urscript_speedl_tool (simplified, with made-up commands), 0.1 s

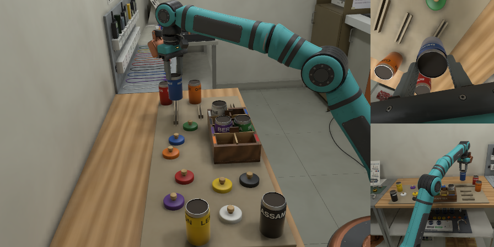R -64 425 1211, 0 100 0, -70 0 -72, 50. Camera 1466, -2 47 88, 100 5 0

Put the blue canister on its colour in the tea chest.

speedl(in_tool([0.228, -0.069, -0.053, 0.00, 0.00, 0.00]), a=5)
rq_move(161)
